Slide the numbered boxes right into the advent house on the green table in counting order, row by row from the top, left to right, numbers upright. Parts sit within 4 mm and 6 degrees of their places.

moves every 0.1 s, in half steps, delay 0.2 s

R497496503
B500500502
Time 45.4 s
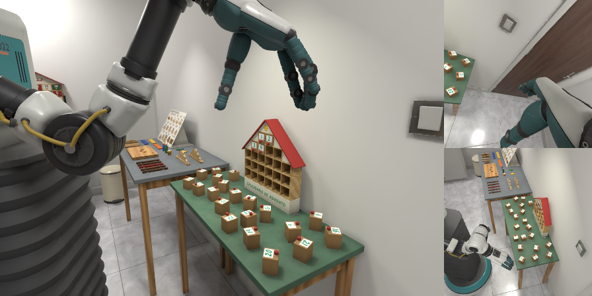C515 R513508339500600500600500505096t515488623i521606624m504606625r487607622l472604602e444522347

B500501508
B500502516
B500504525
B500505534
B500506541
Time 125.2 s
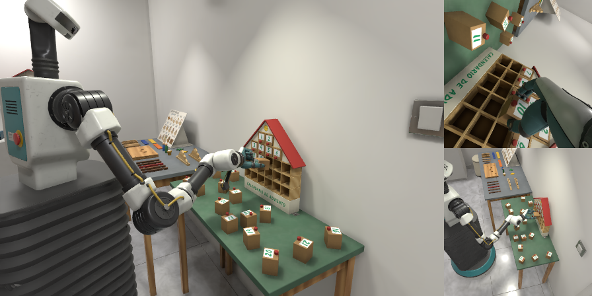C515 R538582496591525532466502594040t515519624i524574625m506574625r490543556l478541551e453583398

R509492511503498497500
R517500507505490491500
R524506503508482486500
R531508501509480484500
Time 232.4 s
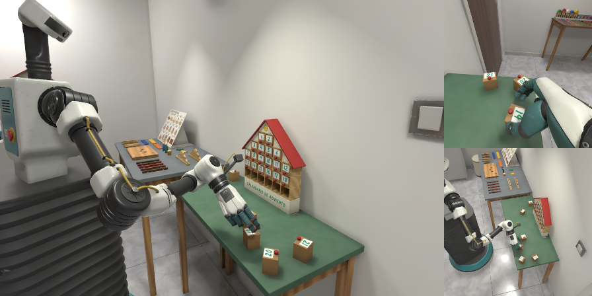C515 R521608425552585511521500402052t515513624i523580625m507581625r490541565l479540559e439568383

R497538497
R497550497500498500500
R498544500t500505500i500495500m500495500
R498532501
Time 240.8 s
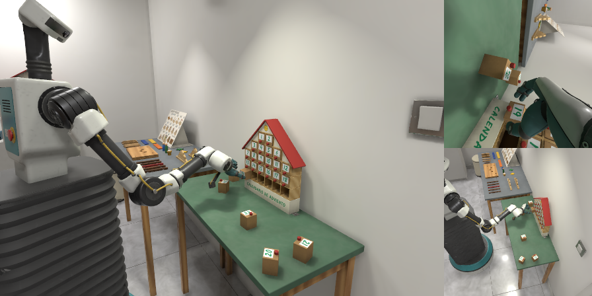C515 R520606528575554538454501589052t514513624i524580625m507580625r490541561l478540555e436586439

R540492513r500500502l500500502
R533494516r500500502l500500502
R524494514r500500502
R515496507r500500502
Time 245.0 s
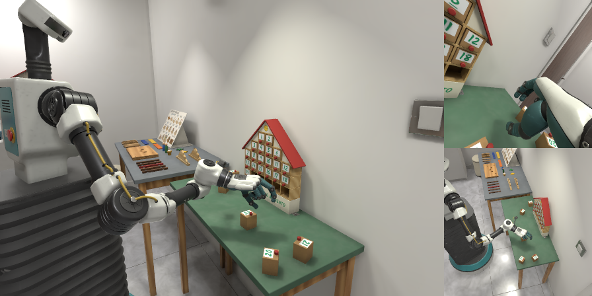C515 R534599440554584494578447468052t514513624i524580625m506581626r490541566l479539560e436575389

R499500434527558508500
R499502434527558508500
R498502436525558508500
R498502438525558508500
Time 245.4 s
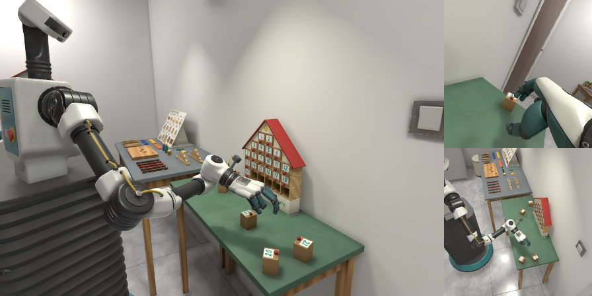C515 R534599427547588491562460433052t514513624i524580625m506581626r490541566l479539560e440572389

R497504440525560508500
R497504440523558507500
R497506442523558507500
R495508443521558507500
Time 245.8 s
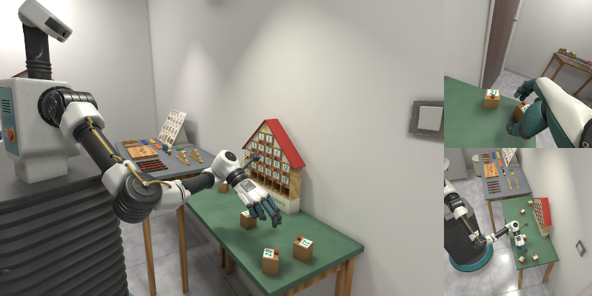C515 R534601415539591490531476408052t514513624i524580625m506581626r490541566l479539560e446566389

R492512445521558507500
R491520449521554507500
R491524457518546504500
R490522471514532503500
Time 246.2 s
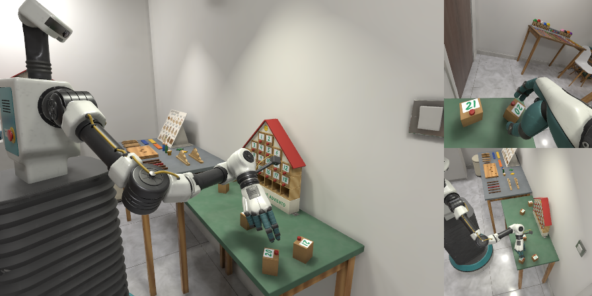C515 R533604403531595490494491401052t514513624i524580625m506581626r490541566l479539560e451561390

R493510486
R495498495502504500500
hold
hold
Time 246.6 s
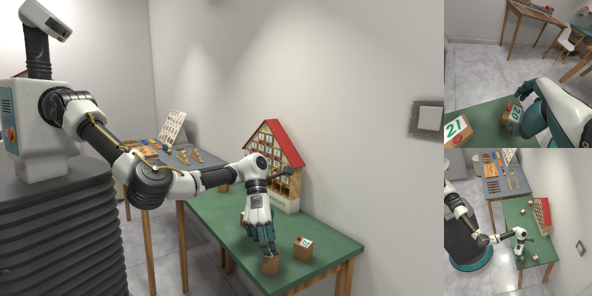C515 R532608397527596493471501404052t514513624i524580625m506581626r490541566l479539560e453558390

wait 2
R496516499
R496536499
R494548499500498500500
R496544499t501505500i500495500m500495500
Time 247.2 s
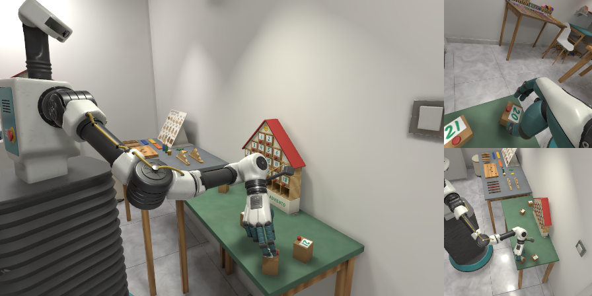C515 R531610397526596492471500404052t514513624i524580625m506581626r490541566l479539560e452561391

R496530499
R498516500i500495500m500495500
R498506500t500504500i500495500m500494500
Rt500499500i500499500
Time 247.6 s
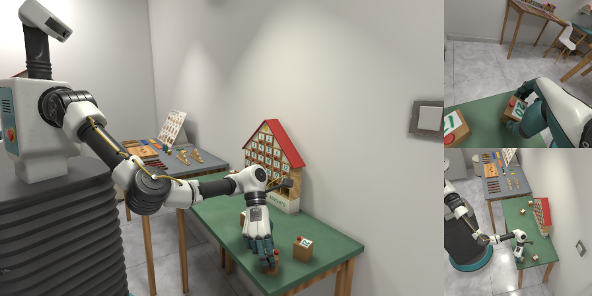C515 R531618397526596493472500404046t515516624i524577626m506577626r490541566l479539560e451565394

Rt500505499i500497499m500498499l500500499
R498496501t501513498i499495499m500496498r500500497l500500498
R498484501t501519497i499492499m500494498l501500497
R499468504500498500500m500493498r500500497
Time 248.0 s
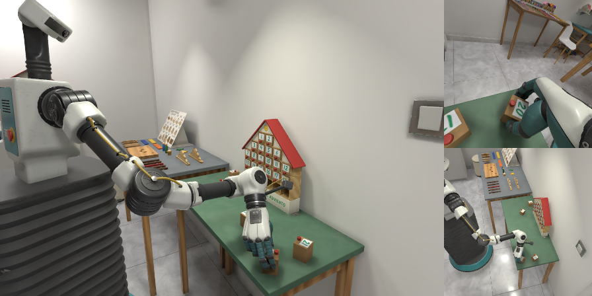C515 R531619397527596493472500404042t515517624i524574625m506575625r490541565l479539559e450566395

R504446517497482503500t501517497i499491499m500491498r500500497l501501497
R511428533496462507500i499490498
R514422546494446509500r500500497l500500498
R515426551494442509500r500500497l500500498
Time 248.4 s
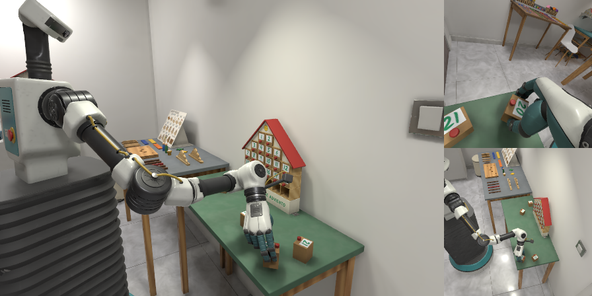C515 R532613399525596494479499402040t515519624i523574626m507574625r490541562l479539556e451563393

R515434553491440510500
R513442552491438510500r500501497l500501498
R510452554490438508500
R508458555490440508500
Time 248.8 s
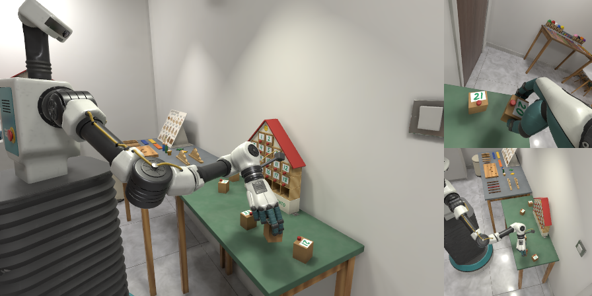C515 R535599409520598498518494402040t515519624i523574625m507574625r491541559l479540554e453557389

R508464555488440506500r499501499l500501499
R507470557488438506500
R503476558487438503500
R501478560487440501500
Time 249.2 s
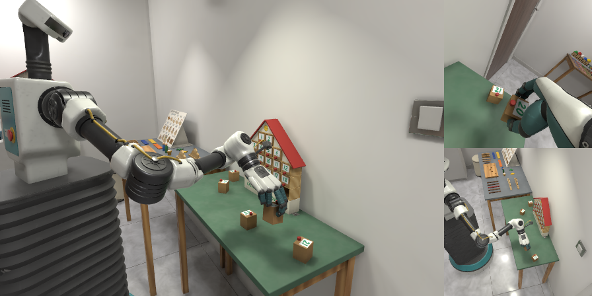C515 R537592421516599498561489421040t515519624i523574625m507574625r490542557l478541552e454552386

R499482559485440501500
R498486561486440499500
R496490563484440496500
R494490562483440494500
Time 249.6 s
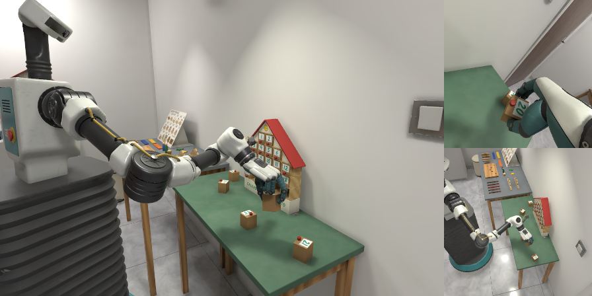C515 R538589430516599495584484448040t515519624i523574625m507574625r490542557l478541552e454552385

R492492562483440492500
R490494561484440490500
R488498561482440488500
R487500558483442486500
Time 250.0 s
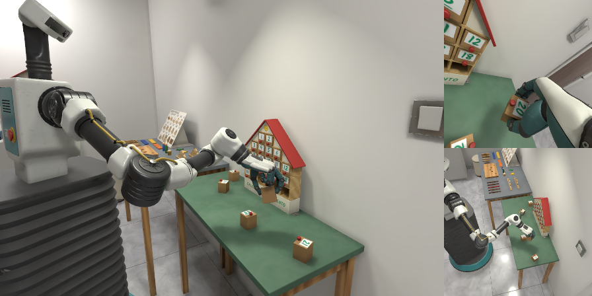C515 R537588442522597492596477488040t515519624i523574625m507574625r490542557l478541552e453554385

R487502558483444484500
R485504558484444482500
R483504558482444479500
R483504556482444479500
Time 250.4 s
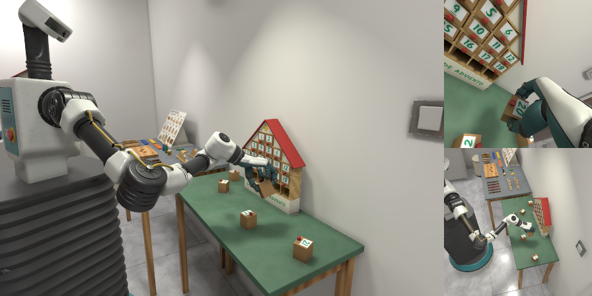C515 R535588455537593491589468533040t515519624i523574625m507574625r490542557l478541552e449558385

R483504556482444479500
R481504555484444480500
R484506554483446478500
R489508555480448479500
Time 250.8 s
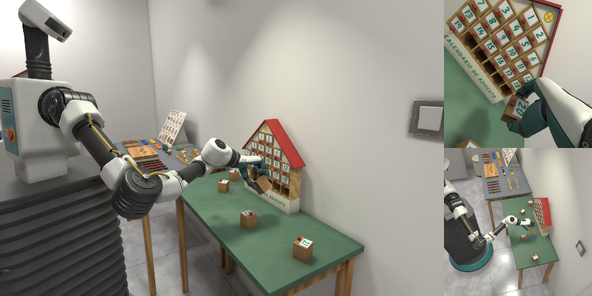C515 R533589465550587496569464563040t515519624i523574625m507574625r490542557l478541552e447562385

R496512554476454480500
R501514558476458480500
R500516562476460480500
R494514569476460478500
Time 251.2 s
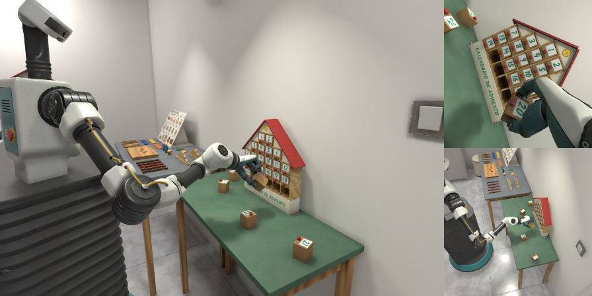C515 R532592477563578503535468588040t515519624i523574625m507574625r490542557l478541552e444571393

R486514577475458474500
R479516581476456470500
R472518588478456464500
R468520593480456461500
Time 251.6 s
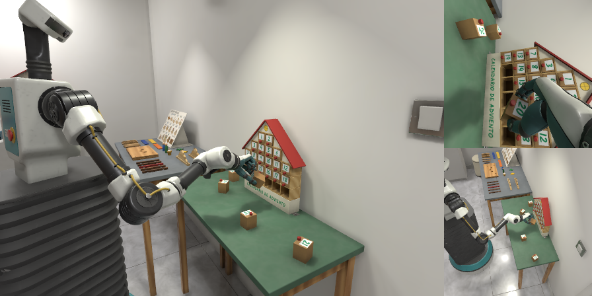C515 R531595489571570509509478597040t515519624i523574625m507574625r490542557l478541552e442579404

R467528599483458457500
R473534598485462458500
R481544582489472467500
R490544559493482476500
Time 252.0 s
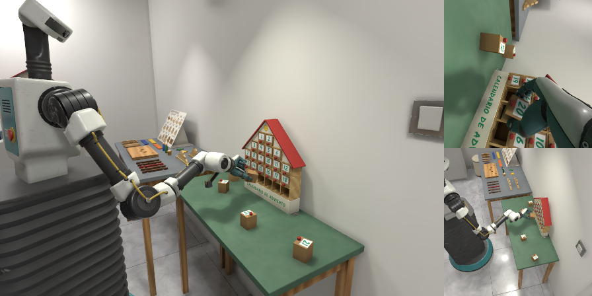C515 R526600509583551523478493597040t515519624i523574625m507574625r490542557l478541552e436586420

R495532532
hold
hold
hold
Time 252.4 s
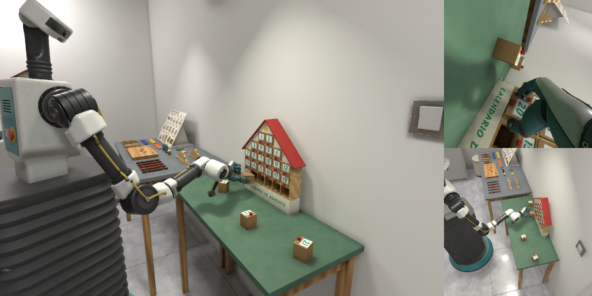C515 R525607519586540530467501594040t515519624i523574625m507574625r490542557l478541552e431589432

hold
R501494502499498498500
R505492505497498495500
R508490510
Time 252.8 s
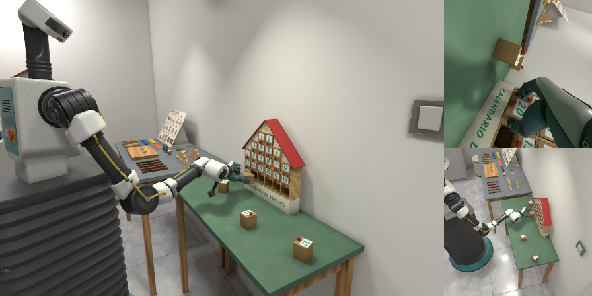C515 R525607519586541530467500594040t515519624i523574625m507574625r490542557l478541552e431589432

R507490512
R507488514500498498500t501518496i500492498m499492498r500501499l500501499
R510492510500496498500
R515500506504490493500
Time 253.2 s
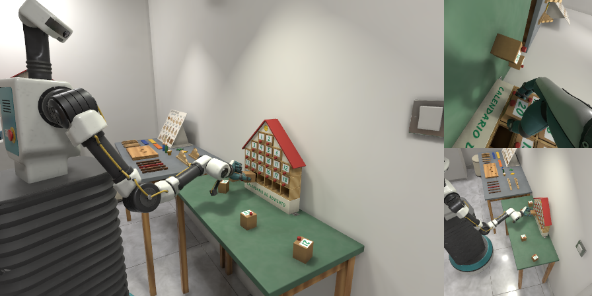C515 R527606522587539531466502594040t515519624i524574625m507574625r490542556l478541551e433588435

R522504503507482485500
R526508502510480482500
R526506502508482483500
R516502500504490491500
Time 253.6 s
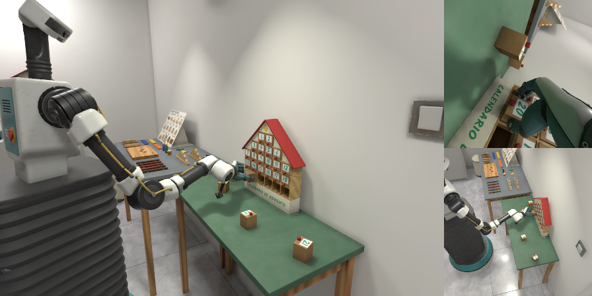C515 R531607523586533539459502591040t516519624i524574625m506574625r490543556l478542551e436586434

hold
hold
hold
Rt500513498i500494499m500494499
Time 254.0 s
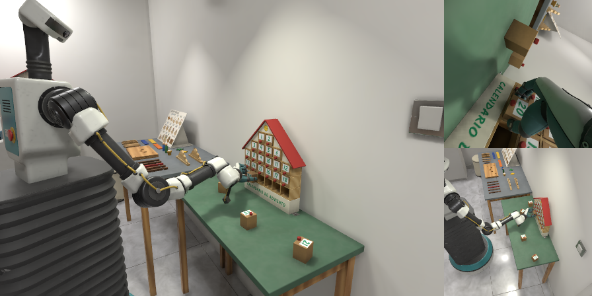C515 R534607523585526545453502588040t515519624i524574625m506574625r490543556l478542551e441583433

R500498500t500504500i500498500m500498500
Rt500499500i500501500m500501500
R496500499t500497500i500503500m500503500
R485500494t500496500i500505500m500505500
R470500487t500495500i500506500m500506500r500498504l501498502
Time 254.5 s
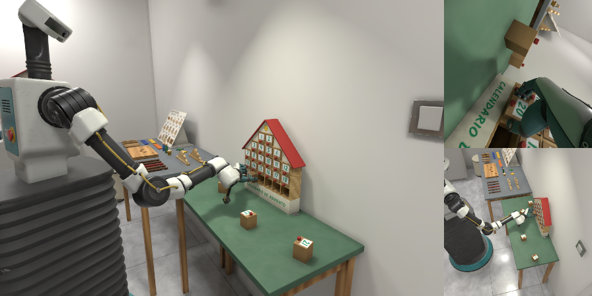C515 R534607523585527545453502588043t515517624i524575625m506575625r490543556l478542551e441583433

R455496479500502500500t500497500i500503500r500499504l500499503
R453492473500506498500t500499500m500502500r500498507l501498506
R473488467500506498500l500499503
R498484465500506498500r500500504l501498503
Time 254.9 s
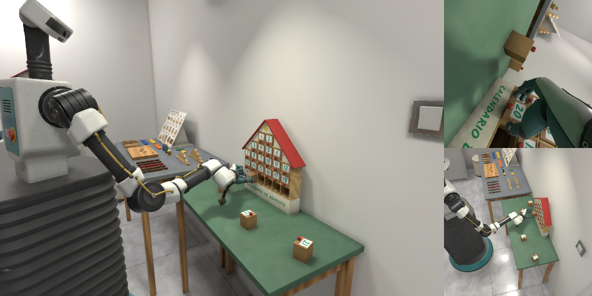C515 R528608520586527544454502589053t515513624i524581625m506581625r490541559l478541553e437586429

R525484479r500500502l501499503
R537490498r500500502
R542492512r500500502l500500502
R535494516
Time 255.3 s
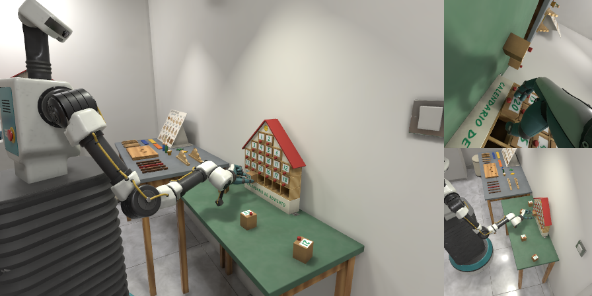C515 R529606515587526541457502590053t515513624i524580625m506581625r490541564l479539558e435587423

R524494514r500500501
R514494509
R505496505
hold
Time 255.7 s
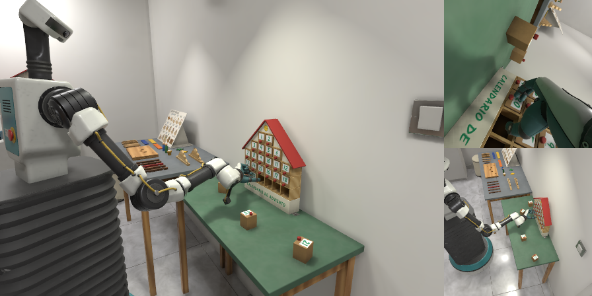C515 R536606518587526541457502590052t515513624i524580625m506580625r490541566l479539559e440584428

hold
R493496496
R483496492m500502502
R468496487
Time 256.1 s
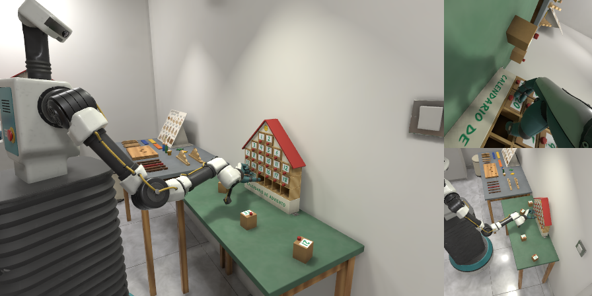C515 R536606518587526542456502590052t515513624i524580625m506579624r490540566l479539559e441583429

R461492481499500504500
R475480459497502520500m500499499
R498464436498504536500
R519460416499510549500
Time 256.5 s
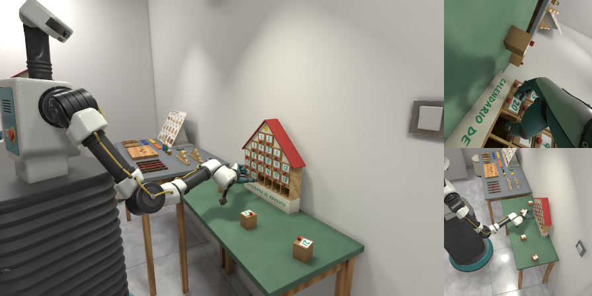C515 R531606515587528541457501590053t515513624i524580625m506581626r490540566l479539559e438585425

R530470406501516558500
R533482403501522558500
R535486401503526556500
R534490399503530556500
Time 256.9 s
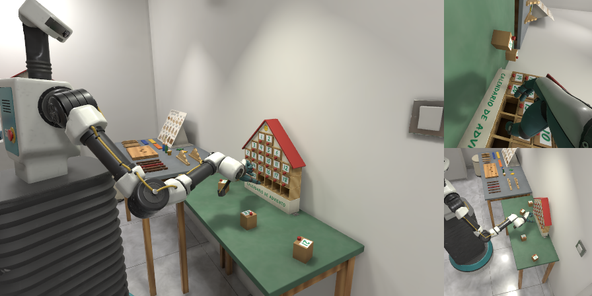C515 R534601499576555535465489593053t515513624i524580625m506580625r490540566l479539559e445578411

R533492401504530554500
R529494402502532554500
R527494400502534554500
R525494399502536552500
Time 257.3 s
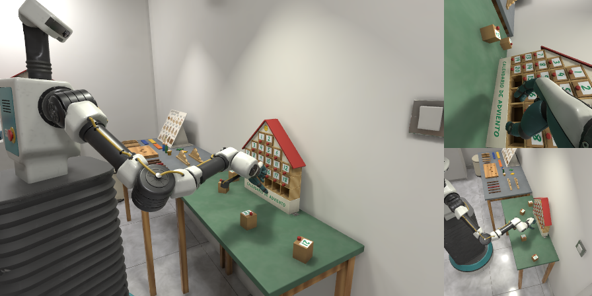C515 R541601479556580524490478597053t515513624i524580625m506580625r490540566l479539559e453564398

R523496401503534550500
R519494410502532544500
R511494425502528537500
R504494454501518523500
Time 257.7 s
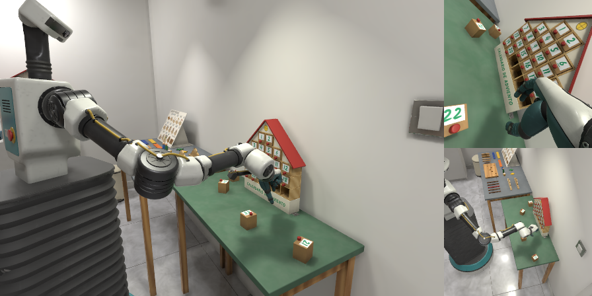C515 R545601459529594515521478595053t515513624i524580625m506580625r490540566l479539559e458552390

hold
hold
hold
hold
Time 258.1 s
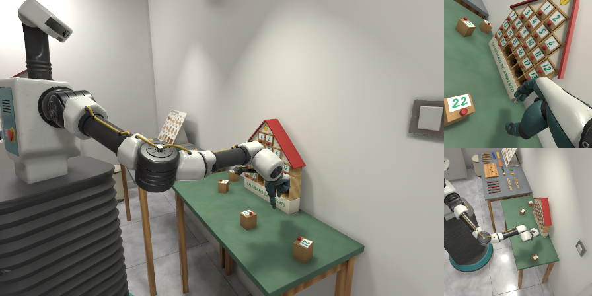C515 R546601451518597514534481592053t515513624i524580625m506580625r490540566l479539559e459546388

hold
hold
R494496501
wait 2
R498496500
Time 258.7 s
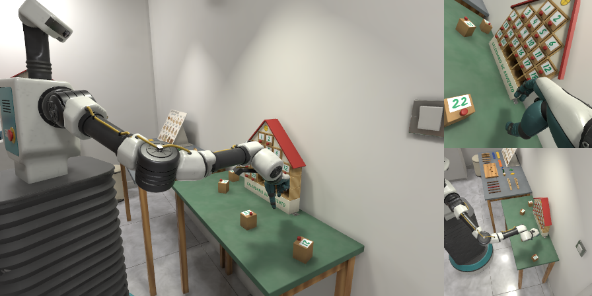C515 R546601451518597514533481592053t515513624i524580625m506580625r490540566l479539559e459546388

hold
hold
B499494501
B497484502
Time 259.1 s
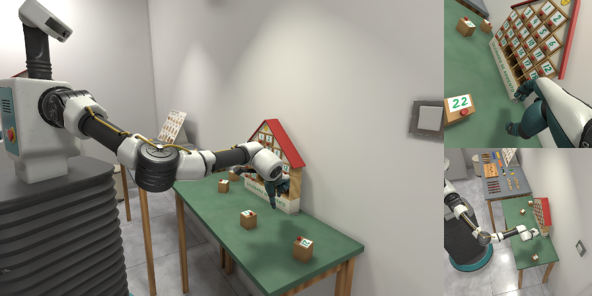C515 R546601451518597514533481592053t515513624i524580625m506580625r490540566l479539559e459546388

B496474504
B495468505
B494465505
B494468504
